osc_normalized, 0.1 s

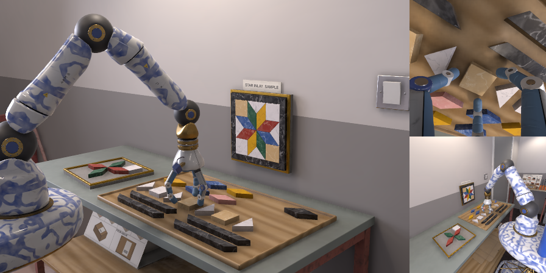R 483 -172 34, 0 0 -100, 2 100 0, 74, tips 0 -45 146, 39 22 146, -39 22 146. Base. Camera -325 -1110 491, 67 71 -22, 73 -69 -2

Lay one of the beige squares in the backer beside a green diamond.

[-0.006, -0.004, -0.022, 0.000, 0.000, 0.000, -0.04, 0.000, 0.000, 0.000, 0.000, 0.000, 0.000, 0.000, 0.000, 0.000, 0.000, 0.000, 0.000]
